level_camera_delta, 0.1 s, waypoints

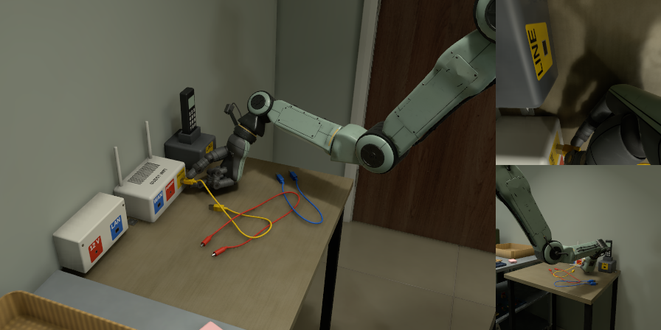R -140 781 1172, -86 15 -49, 20 98 -4, 0, tips 21 44 149, 21 70 151, 8 54 75, -13 52 68. Base. Camera 1608, 0 53 85, 100 0 0

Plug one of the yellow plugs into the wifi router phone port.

R498501501500500500501t501509497i502490497m500500500r500500500 B500500501
